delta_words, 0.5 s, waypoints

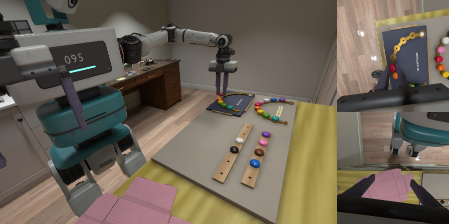R -260 168 250, 0 100 0, 72 0 69, 128. L 252 337 805, 0 100 0, 79 0 -62, 23. Base. Camera 1221, -5 47 88, 99 10 0

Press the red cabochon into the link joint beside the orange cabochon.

R right 0 L down 5 near 1 tipaway 0 close 23 B500500500
